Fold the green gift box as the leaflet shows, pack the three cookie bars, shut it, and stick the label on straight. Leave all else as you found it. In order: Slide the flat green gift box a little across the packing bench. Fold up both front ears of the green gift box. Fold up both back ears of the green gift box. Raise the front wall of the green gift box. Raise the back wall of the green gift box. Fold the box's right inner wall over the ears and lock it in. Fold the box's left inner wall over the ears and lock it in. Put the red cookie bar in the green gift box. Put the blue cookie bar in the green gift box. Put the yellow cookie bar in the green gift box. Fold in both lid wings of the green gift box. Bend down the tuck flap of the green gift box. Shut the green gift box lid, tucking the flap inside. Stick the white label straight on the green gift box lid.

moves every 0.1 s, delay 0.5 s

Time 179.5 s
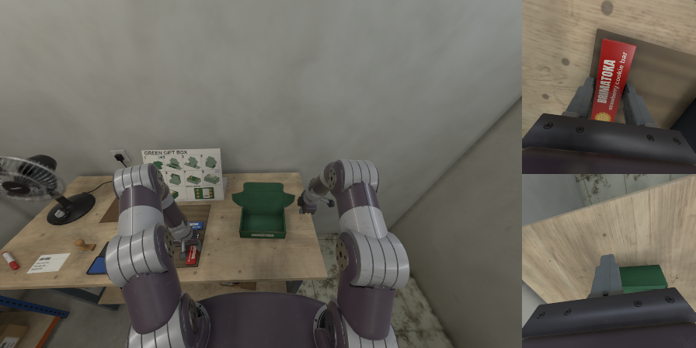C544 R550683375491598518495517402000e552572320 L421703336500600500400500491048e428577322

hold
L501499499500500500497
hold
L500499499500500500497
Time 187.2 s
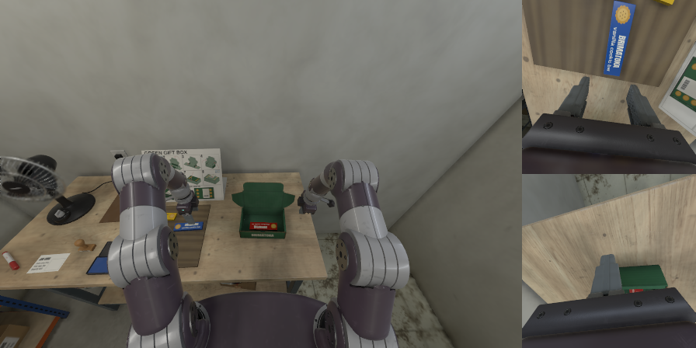C544 R550683375491598518495517402000e552572320 L412677363501600500494500600060e430569319

R501499499 L501499499
hold
hold
L501499499
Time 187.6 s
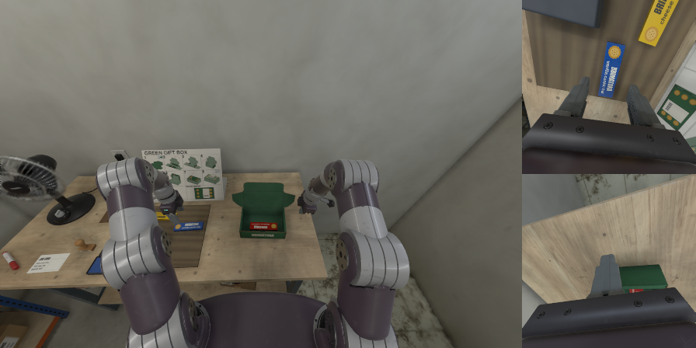C544 R550683375491598518495517402000e552572320 L404677363501600499492501600060e425570318

L502499499
hold
hold
hold
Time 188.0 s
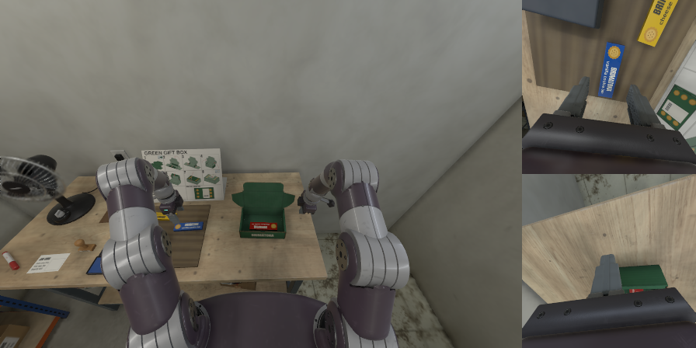C544 R550683375491598518495517402000e552572320 L403677363500600500492501600060e425570318

L504517500
L507536501500500500497
L507548502
L506549501
L503541500
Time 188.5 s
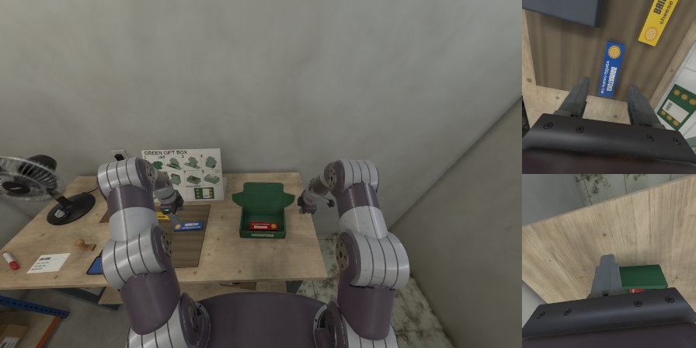C544 R550683375491598518495517402000e552572320 L404677363500600500492501600060e425570318

L501530499
L501515498
L501504498501500500497
hold
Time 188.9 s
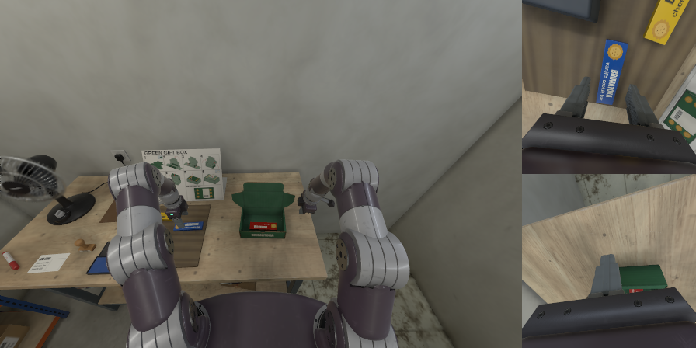C544 R550683375491598518495517402000e552572320 L406692364501600499492501600057e424582325

L500499499500500500497
L500499500500500500497
L501499500500500500497
L501499499500500500497
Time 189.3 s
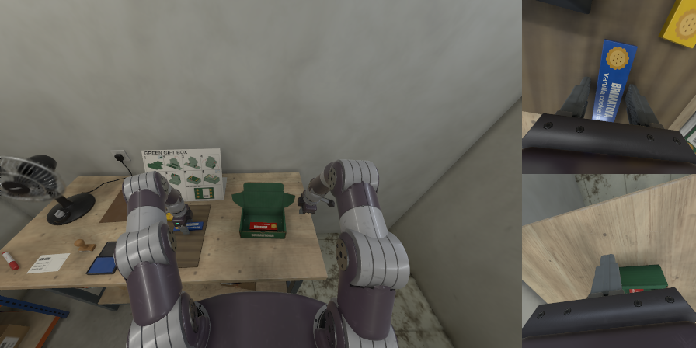C544 R550683375491598518495517402000e552572320 L407703364501600500492501600056e423589327

L500499498500500500497
L500499499500500500497
L501499499500500500497
L501499499500500501497
